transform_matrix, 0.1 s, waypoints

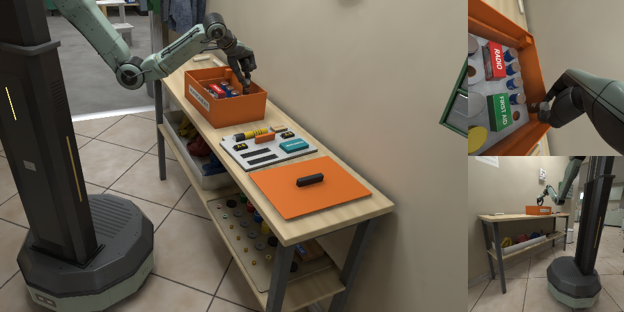R 367 -576 946, -2 -42 -91, 100 -8 1, 8, tips 20 37 149, 21 77 150, 8 53 76, -13 51 68. Base. Camera -908 -961 1471, 80 26 -55, 34 -94 6
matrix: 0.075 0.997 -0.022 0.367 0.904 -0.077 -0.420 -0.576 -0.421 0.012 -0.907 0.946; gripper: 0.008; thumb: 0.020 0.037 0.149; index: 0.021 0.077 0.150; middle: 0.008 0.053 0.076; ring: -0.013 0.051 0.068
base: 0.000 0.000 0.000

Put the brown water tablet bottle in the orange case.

matrix: 0.075 0.997 -0.023 0.354 0.902 -0.078 -0.425 -0.592 -0.426 0.011 -0.905 0.888; gripper: 0.000; thumb: 0.021 0.050 0.146; index: 0.023 0.065 0.146; ring: -0.013 0.051 0.067
